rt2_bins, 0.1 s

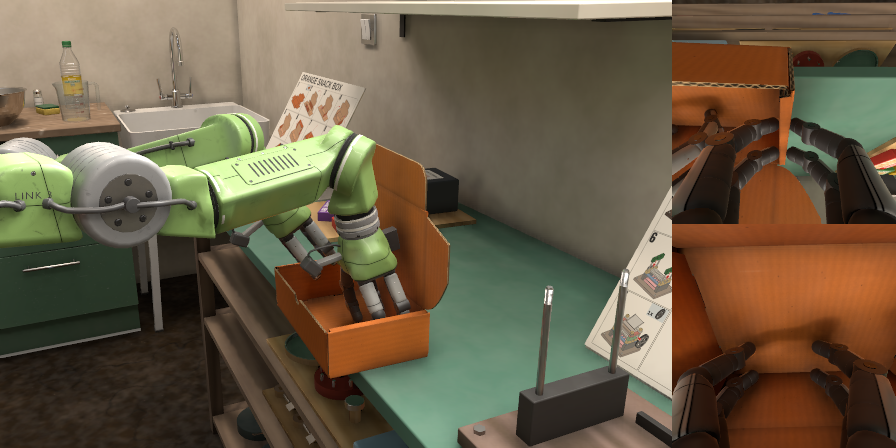R 597 -70 22, 21 0 -98, 3 100 1, 62, tips 18 -39 147, 18 39 146, -18 39 146, -18 -39 146. L 567 81 62, 53 -1 -85, 2 100 0, 9, tips 18 12 144, 18 -13 144, -18 -13 143, -18 11 143. Base. Camera 206 -845 470, 37 87 -32, 92 -39 -1

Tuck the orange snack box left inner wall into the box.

0 128 128 128 128 128 128 159 128 128 128 128 128 128 128 128 128 128 128 128 128 128 130 127 105 128 255 128 128 128 128 128 128 128 128 128 128 128 128 128 128 128
